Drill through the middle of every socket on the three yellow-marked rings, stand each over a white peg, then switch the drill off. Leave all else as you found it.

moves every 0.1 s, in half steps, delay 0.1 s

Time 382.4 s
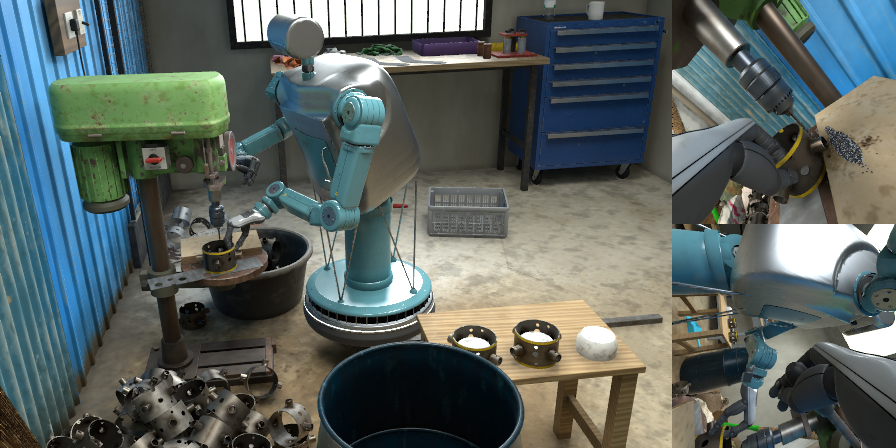C523 R414677771494550414566438459000t515553620i523546624m505538620e454642852 L407713715470594483578534552000t516461624i520447626m505445625e493675683

R448534509501498539500i495473483
R457524509501498531500
R469514509500498521500i496475484
R480506508500498513500
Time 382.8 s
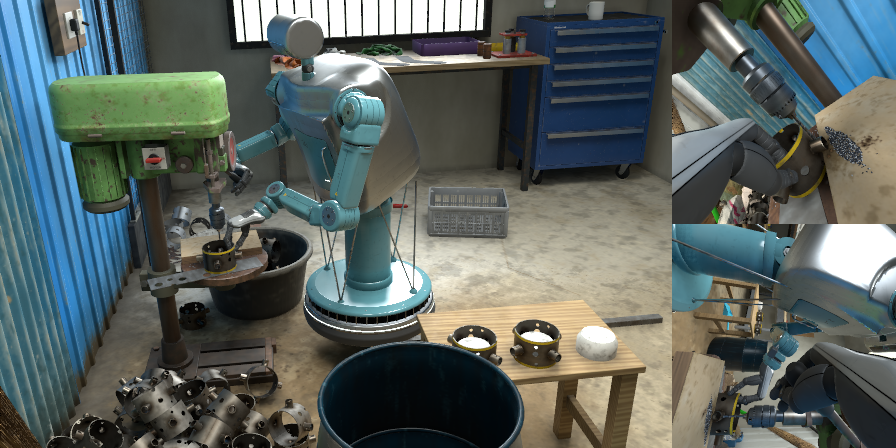C523 R402686771478546414583462458000t514554619i521544623m505538619e450648849 L407713715470594483578534552000t515461624i520447626m505445625e493675683

R482506510t506524484i496477485
R484506509501498504500i496477486
hold
R485506507499496502500
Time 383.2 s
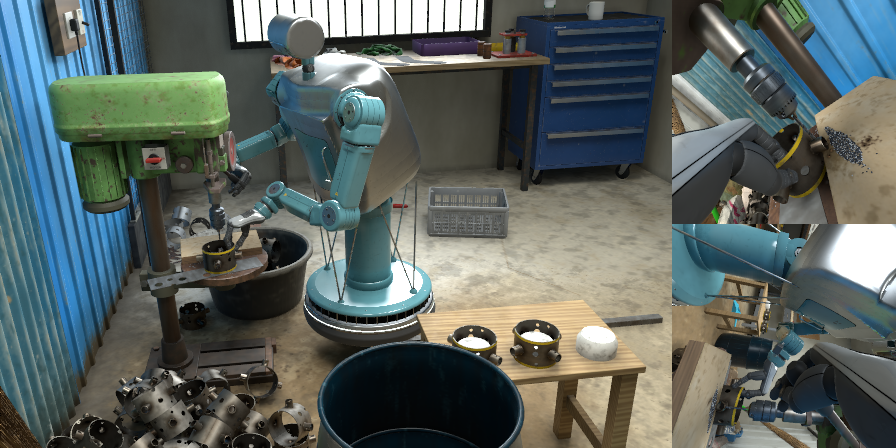C523 R401686771475545414584467458000t514555619i521544623m505538619e450648849 L407713715470594483578535552000t515461624i520447626m505445625e492675683

hold
hold
R486504508498496501500
hold
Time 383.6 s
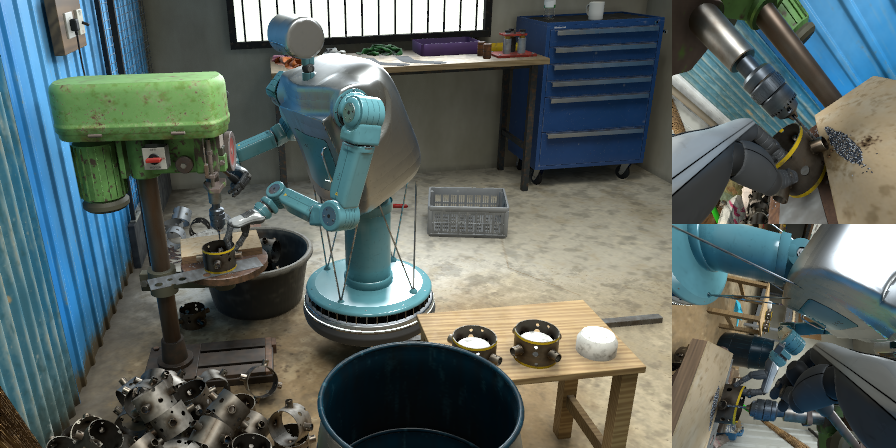C523 R400687771474545415585469457000t514555619i521545624m505538619e450648849 L407713715470594483578535552000t515461624i520447626m505445625e492675683

R485504507
R485504507498496501500
hold
R486504508499496502500
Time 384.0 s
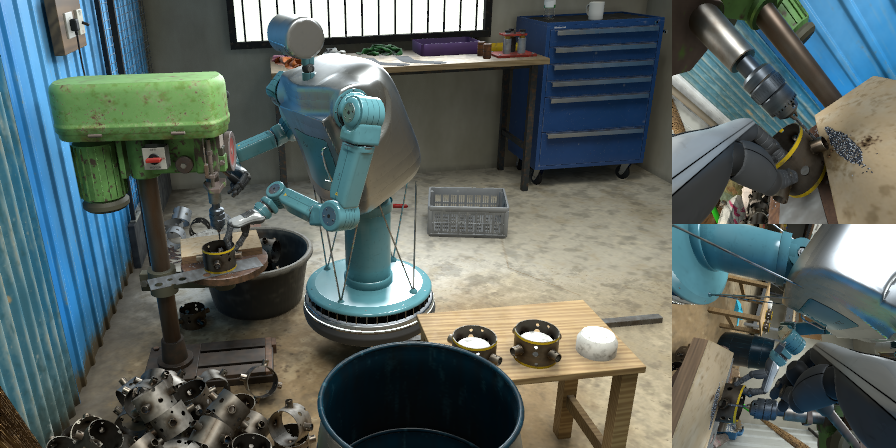C523 R400687771474545415585469457000t514555619i521545624m505538619e450648849 L407713715470594483578535552000t515461624i520447626m505445625e492675683

hold
hold
R485504507
R485504507498494501500
